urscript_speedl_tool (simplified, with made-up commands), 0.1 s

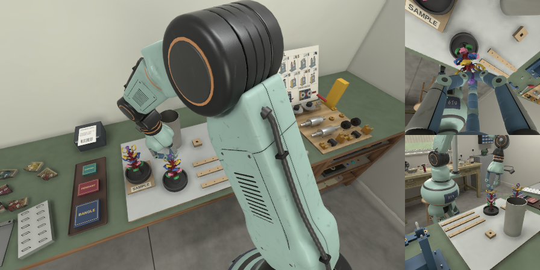R -113 555 420, 23 97 6, 87 -23 43, 0, tips 0 -7 145, 6 5 146, -5 4 146. Base. Camera 736, 0 73 69, 100 0 0

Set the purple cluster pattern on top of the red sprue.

speedl(in_tool([-0.005, 0.004, -0.009, 0.07, 0.08, -0.17]), a=5)
rq_move(255)
set_thumb([0.000, 0.000, 0.000])
set_index([0.000, 0.000, 0.000])
set_middle([0.000, 0.000, 0.000])
set_base([0.000, 0.000, 0.00])
